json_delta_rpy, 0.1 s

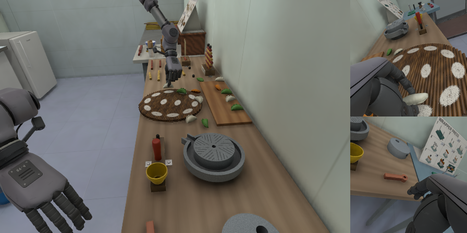R 342 -291 108, 0 0 -100, 100 0 0, 96, tips 15 -12 123, 26 105 124, 5 106 125, -16 106 122, -40 102 103. L 173 443 65, -12 -19 -97, -77 63 -2, 7, tips 15 -31 124, 22 -62 125, 5 -44 68, -11 -41 61, -27 -39 55. Base. Camera 677 -385 483, -42 73 -54, 88 47 -4

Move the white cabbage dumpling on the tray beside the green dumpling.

{"left": {"position": {"x": -0.5, "y": 1.0, "z": -2.6}, "rotation": {"roll": -0.5, "pitch": -1.1, "yaw": 0.0}, "grip": 0.00}}
